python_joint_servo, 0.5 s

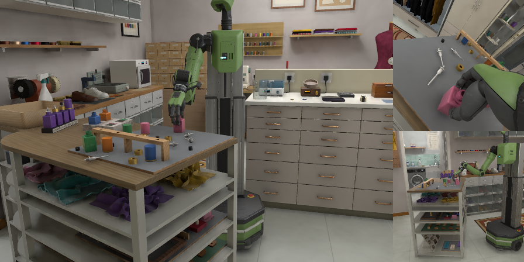R joints 26 12 96 -87 17, 603 -259 942, 0 -1 -100, 95 -32 0, 39, tips 16 19 124, 24 72 126, 7 73 125, -10 40 60. Torso joints 750. Base. Camera 2114 -143 1260, -97 -2 -24, -2 100 -2
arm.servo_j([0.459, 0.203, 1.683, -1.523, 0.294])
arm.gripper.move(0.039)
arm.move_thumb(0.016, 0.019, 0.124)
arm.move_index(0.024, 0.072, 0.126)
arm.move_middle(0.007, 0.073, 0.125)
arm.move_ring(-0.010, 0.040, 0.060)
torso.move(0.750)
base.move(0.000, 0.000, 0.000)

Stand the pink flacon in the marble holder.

arm.servo_j([0.516, 0.209, 1.735, -1.633, 0.291])
arm.gripper.move(0.024)
arm.move_thumb(0.017, 0.040, 0.119)
arm.move_index(0.023, 0.061, 0.124)
arm.move_middle(0.006, 0.062, 0.122)
arm.move_ring(-0.010, 0.042, 0.057)
